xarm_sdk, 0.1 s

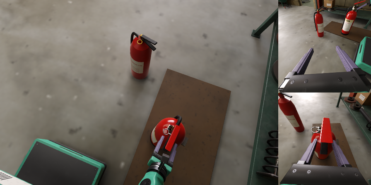R 433 -446 448, 78 -13 -62, -17 -99 0, 51. L 433 394 504, 49 -72 -50, -81 -59 5, 80. Camera 354 -330 1204, 31 10 -95, 37 -93 2
right.set_servo_cartesian([433.2, -446.3, 448.4, -179.8, -51.9, -9.8])
right.set_gripper_position(546)
left.set_servo_cartesian([432.7, 393.9, 503.5, 173.9, -59.9, -48.7])
left.set_gripper_position(850)

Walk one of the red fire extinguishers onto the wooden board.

right.set_servo_cartesian([433.5, -447.1, 448.2, -179.7, -51.8, -10.0])
right.set_gripper_position(619)
left.set_servo_cartesian([432.5, 394.1, 503.5, 174.1, -59.9, -48.8])
